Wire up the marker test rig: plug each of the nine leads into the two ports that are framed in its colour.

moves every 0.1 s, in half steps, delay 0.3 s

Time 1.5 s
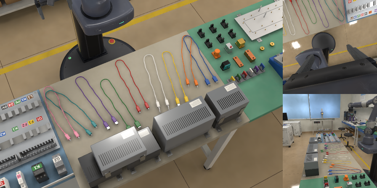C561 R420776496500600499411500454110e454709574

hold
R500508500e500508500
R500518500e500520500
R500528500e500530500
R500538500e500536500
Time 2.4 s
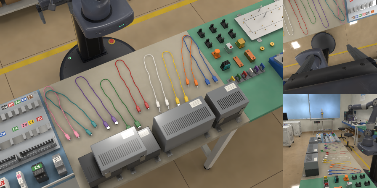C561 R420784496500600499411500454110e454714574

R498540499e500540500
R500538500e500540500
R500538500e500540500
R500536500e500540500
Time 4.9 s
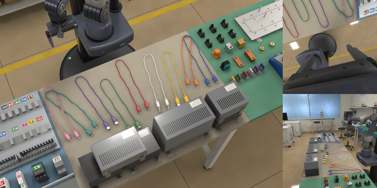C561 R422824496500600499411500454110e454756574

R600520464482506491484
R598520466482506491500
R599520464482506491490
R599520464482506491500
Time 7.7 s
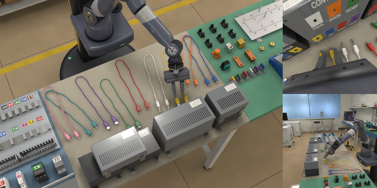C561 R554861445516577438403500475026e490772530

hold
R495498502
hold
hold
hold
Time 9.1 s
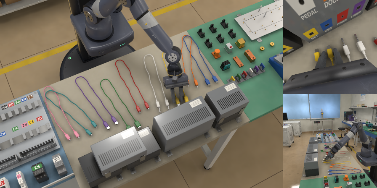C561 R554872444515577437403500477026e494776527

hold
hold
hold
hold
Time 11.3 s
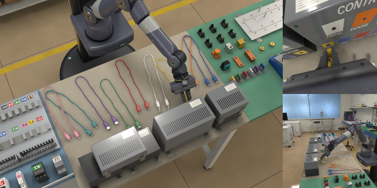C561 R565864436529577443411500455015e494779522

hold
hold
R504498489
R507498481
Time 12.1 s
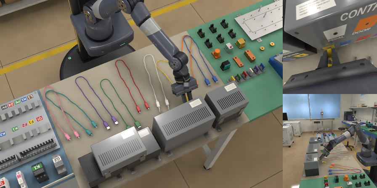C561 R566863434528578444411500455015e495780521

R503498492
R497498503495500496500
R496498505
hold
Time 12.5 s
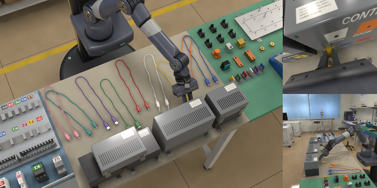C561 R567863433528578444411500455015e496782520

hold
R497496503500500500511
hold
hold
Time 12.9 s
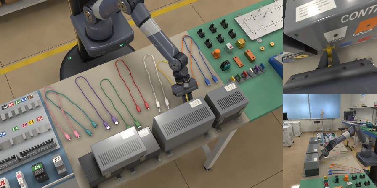C561 R567864433529576443411500455015e495781520

hold
hold
hold
R489484517
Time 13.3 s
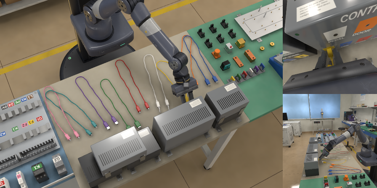C561 R566863433529576443411500455026e495780521

R487472536
R503470556
R523480570500502500503
R543490575500506500500
R556500574500508500500
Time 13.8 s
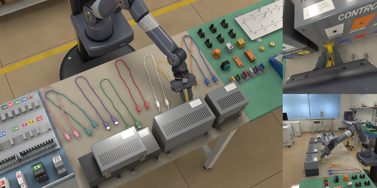C561 R565860438529576442411500455026e493777524

R560504573500508500500
R560504573500508500500
R560504573500508500500
R559506571501506498500
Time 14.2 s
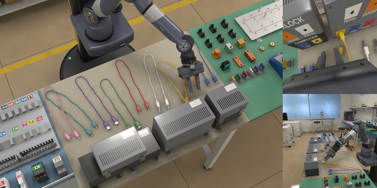C561 R575859455527576441409500459029e496775532

R549508558499504497500
R534510542500504500500
R518504521500502500500
hold
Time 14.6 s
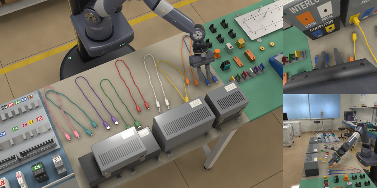C561 R589860471524576440407501464029e504778538

R497498501
hold
R498502499
R503522492500498500500
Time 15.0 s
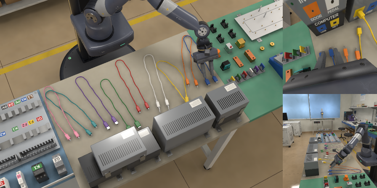C561 R592861475523576439406500465029e508780541

R506544485
R504548489
R500540496501498498500
R498522499
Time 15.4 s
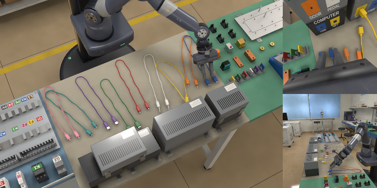C561 R593865474523576440407500464029e509781540

R496506500500500500500
R497498501
R497496501500500500471
hold
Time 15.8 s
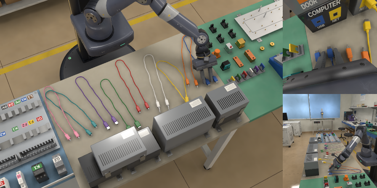C561 R593872472524576440407501463029e512785538

hold
hold
hold
hold
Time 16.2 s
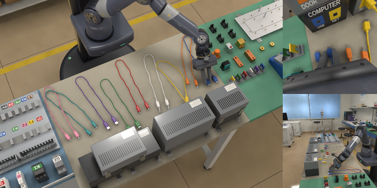C561 R593872473524576440407501464017e512784538

R498480499
R501464496500498500500
R508456477500494500500
R518460458500490500500
R525476443500488500500
R528494440500488500500
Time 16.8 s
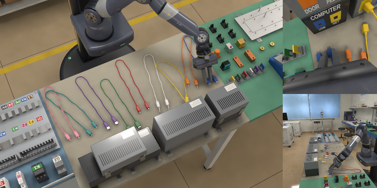C561 R593868472524576440407501463017e511783538

R523500449501492498500
R515500465
R506498483
hold
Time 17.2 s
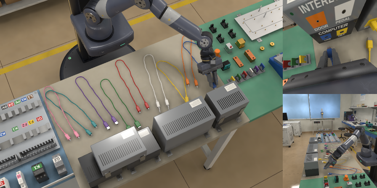C561 R599864461529577443410500456017e512788532

R498496499
hold
hold
R501496496
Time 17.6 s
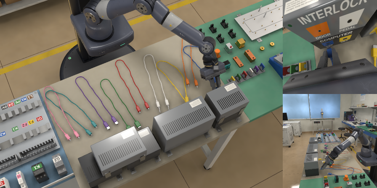C561 R601864456530577443411501454017e514791529

R504494489
R502496488
R502498490
R504498489
R508496484
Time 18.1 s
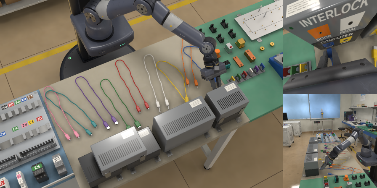C561 R602863455530577443411501454017e514792529

R510496478
R512496474
R511496476
R508496484
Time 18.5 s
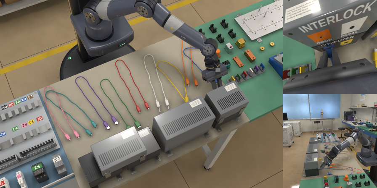C561 R603864453529577444411501455017e515795527

R502496494
R499496504
R496496505
hold
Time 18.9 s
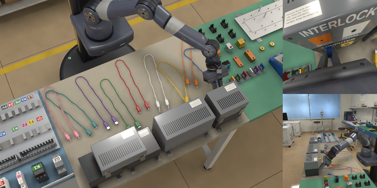C561 R603864452529578444411500455017e516797526

hold
R497496503500500500511
hold
hold
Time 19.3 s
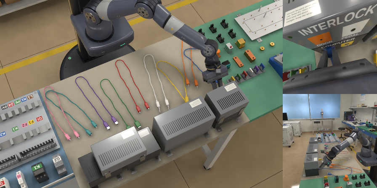C561 R603864452530577443411501454017e515795527

hold
hold
hold
R490486516
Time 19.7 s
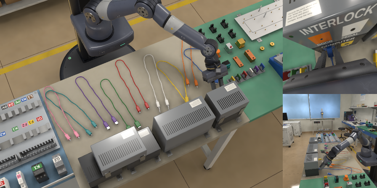C561 R603863452530577443411501454028e515794527

R484474532
R486470557498502499500
R490480573
R498494582499504502500
R503506580499506502500
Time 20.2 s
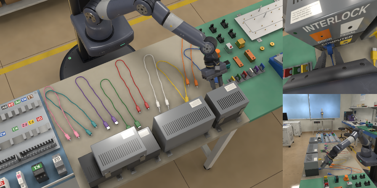C561 R602861456530576443411501454028e513791529

R505514568
R504510548500502500500
R501506526
hold
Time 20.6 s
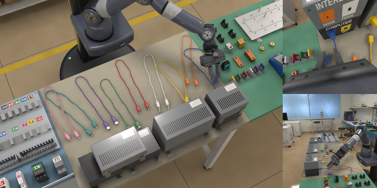C561 R601860472528576442410500457028e512784539

R497500501
hold
R498500499501502498500
R500502496503514499500
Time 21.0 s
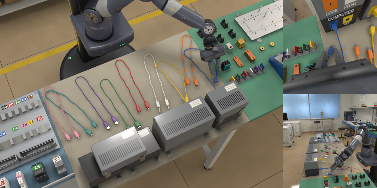C561 R602861479527576441409500458028e513784542

R502504494504524501500
R503506492506528502500
R501508492506530500500
R501508492506530500500
R503508492506528500500
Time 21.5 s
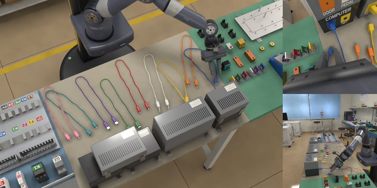C561 R602862478522577440406500467028e515787541

R503508492506530500500
R502508494504530500500
R502514494504526500500
R501520496504524500500
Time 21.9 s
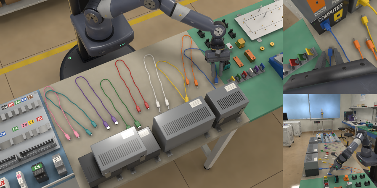C561 R603865477508581441401501488028e522795539

R500526496
R501528498500504500500
R498518499
hold
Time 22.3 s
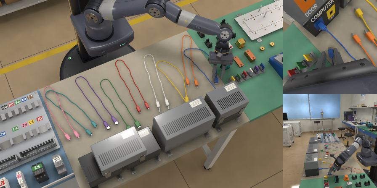C561 R604868475496583444400501509028e528807537

R497498501
R497498501500500500472
hold
hold
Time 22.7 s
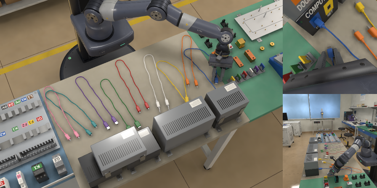C561 R604872475494583445401501511028e529809537

hold
hold
hold
R497472501
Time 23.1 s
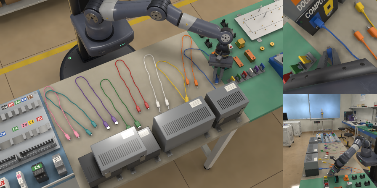C561 R604872475494583445401501511017e529809537

R496444500
R486418497
R475406493500498500500
R466398489500492500500
R460400487500486500500
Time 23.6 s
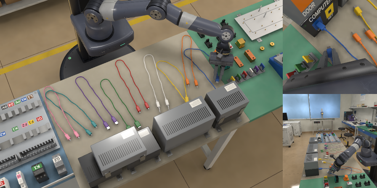C561 R604867475495583445401501511017e528808537

R460400487500482500500
R458402487500482500500
R449410481500482500500
R436426477500480500500
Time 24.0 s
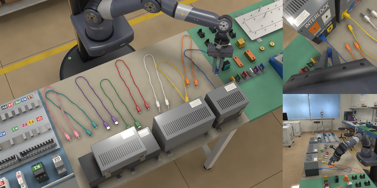C561 R598846473498583444400501505017e520795537

R420458468500480500500
R409486462500480500500
R407504457502480501500
R410514456502482501500
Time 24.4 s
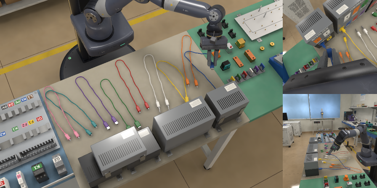C561 R587827468506583444400501490017e507780538

R422540458500482500500
R433564463500480500500
R444576462500480500500
R448578457500482500500
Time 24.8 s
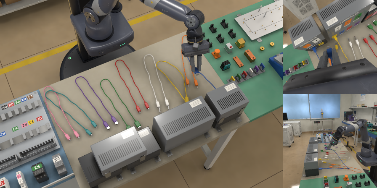C561 R568827459514583446403501476017e490769538

R453582453500482500500
R463582450500484500500
R476580444
R490572441500498500500
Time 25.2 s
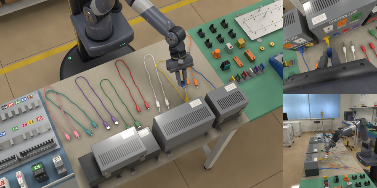C561 R555843449522583449408501462017e483767535

R502552448
R511528459
R508508479
R502500494
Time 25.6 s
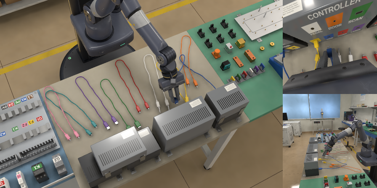C561 R550861437525583451411501455017e486773524

hold
hold
R500494496
R500490489
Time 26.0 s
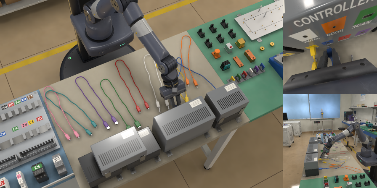C561 R552865431525583450411501455017e489777519

R500494489
R501498492
R503498492
R503496492
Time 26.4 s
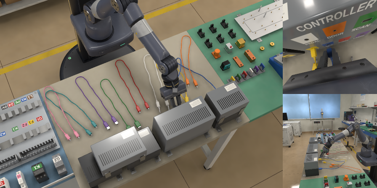C561 R552863430525583450411501455017e489778519

R503496491
R506498483
R510498478499500497500
R512498474
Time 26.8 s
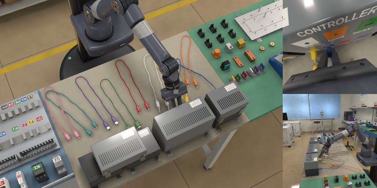C561 R553864428525583451411500455017e489779517

R511498476
R508498484
R503498492
R499498504
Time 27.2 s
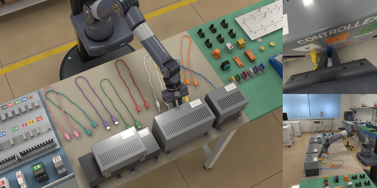C561 R554863426525584452411501455017e490781515

R496498505
hold
hold
R497496503500500500511
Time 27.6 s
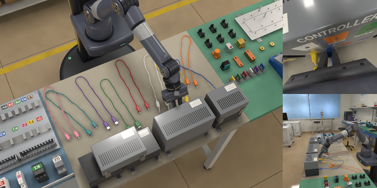C561 R554864426526583450411501455017e490780516

hold
hold
hold
hold
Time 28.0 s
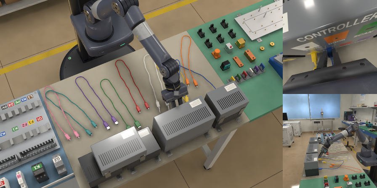C561 R554863427526583450411501455024e490780516

hold
R491484518
R486470539
R503470563498502499500
R525482577498504499497
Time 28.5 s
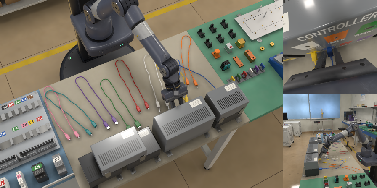C561 R553863427526583450411501455028e490780517

R544492584496510499500
R553500583494516498500
R557504583492516497500
R556504580492516497500
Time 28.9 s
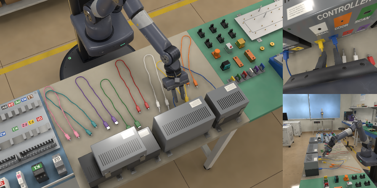C561 R556858441525582449410501457025e488773525

R556504580492518497500
R555506578492518497500
R544508565494512498500
R531508548496506499500
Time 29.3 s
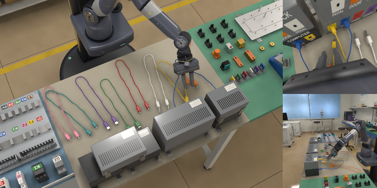C561 R568859460520579442405500469025e494772535

R514504524498504499500
R504502508
hold
hold
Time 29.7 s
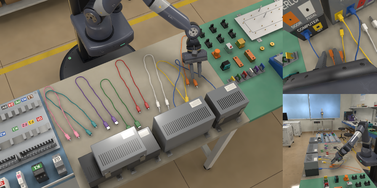C561 R577861473515576437403500477025e501774541

R500520489501488498500
R501544481503480499500
R499550485502486501500
R500540496500494500500
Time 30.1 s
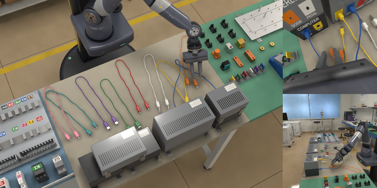C561 R578862473516576437403501476025e502775541

R498524499
hold
hold
R497498501500500500475
